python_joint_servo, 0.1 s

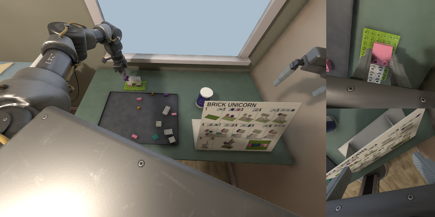R joints 130 30 -127 96 -72 32 150, 544 -287 387, 0 0 -100, 0 -100 0, 110. L joints 85 42 -110 46 -70 13 28, 594 527 105, 0 0 -100, 94 35 0, 30. Torso joints 763. Head 23 58. Camera 114 27 693, 48 20 -85, 39 -92 0
right.servo_j([2.275, 0.520, -2.213, 1.681, -1.259, 0.567, 2.624])
right.gripper.move(0.110)
left.servo_j([1.479, 0.731, -1.920, 0.809, -1.221, 0.231, 0.488])
left.gripper.move(0.030)
torso.move(0.763)
head.move(0.400, 1.019)

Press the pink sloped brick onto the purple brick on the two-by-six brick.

right.servo_j([2.274, 0.519, -2.213, 1.679, -1.258, 0.567, 2.623])
left.servo_j([1.477, 0.721, -1.924, 0.791, -1.220, 0.238, 0.482])
left.gripper.move(0.025)
